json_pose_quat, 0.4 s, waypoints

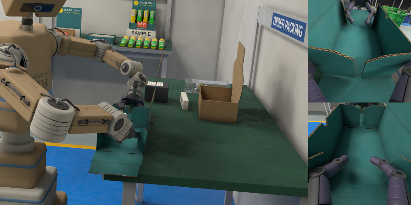R 386 -58 818, 1 90 -43, 100 -1 0, 43, tips 0 -30 146, 0 29 146. L 391 128 821, -6 -91 -40, -99 1 13, 126, tips 0 91 136, 0 -91 136. Base. Camera 488 -1576 1347, 0 97 -26, 100 2 8
{"right": {"position": [0.386, -0.058, 0.818], "rotation": [0.376, -0.599, -0.596, -0.382], "gripper": 0.043, "thumb": [0.000, -0.030, 0.146], "index": [0.000, 0.029, 0.146]}, "left": {"position": [0.391, 0.128, 0.821], "rotation": [0.426, 0.615, -0.569, 0.342], "gripper": 0.126, "thumb": [0.000, 0.091, 0.136], "index": [0.000, -0.091, 0.136]}, "base": [0.000, 0.000, 0.000]}

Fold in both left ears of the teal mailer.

{"right": {"position": [0.386, -0.089, 0.826], "rotation": [0.375, -0.599, -0.595, -0.382], "gripper": 0.007, "thumb": [0.000, -0.012, 0.142], "index": [0.000, 0.007, 0.140]}, "left": {"position": [0.392, 0.128, 0.820], "rotation": [0.425, 0.616, -0.568, 0.342], "thumb": [0.000, 0.088, 0.137], "index": [0.000, -0.089, 0.137]}}
